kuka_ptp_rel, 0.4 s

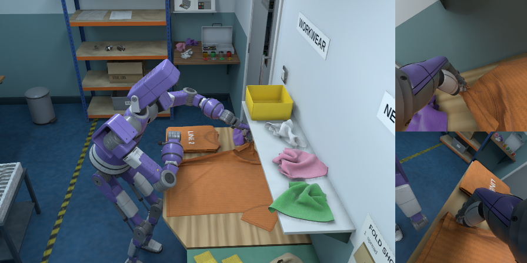R joints 74 0 -89 116 53 -82 -5, 179 167 838, 7 -15 -99, -42 89 -17, 0, tips 14 41 124, 21 48 125, 3 47 125, -13 47 122. L joints 59 72 -43 96 30 -50 78, 570 464 889, 29 -4 -96, -78 -59 -21, 0, tips 15 -40 125, 22 -52 126, 4 -45 124, -13 -47 122. Torso joints 422. Base. Camera 932 -1293 2141, -31 77 -56, 92 38 1

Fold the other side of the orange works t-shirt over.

R: PTP_REL {A1 -0.88, A2 5.89, A3 2.39, A4 3.84, A5 1.80, A6 4.21, A7 -3.35}
L: PTP_REL {A1 6.13, A2 -6.48, A3 -1.12, A4 4.74, A5 -4.30, A6 -9.18, A7 -8.11}
